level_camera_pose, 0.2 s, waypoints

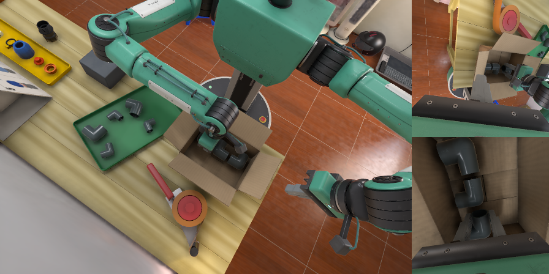R 98 711 257, 0 100 0, -54 0 -84, 35. L 275 534 80, -35 91 23, -77 -42 49, 0. Base. Camera 767, 11 92 36, 99 -12 0
R525678314500600500446500416035 L569633270465591523423458549000 B500500500

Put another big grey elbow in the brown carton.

R525682315500600500446500416025
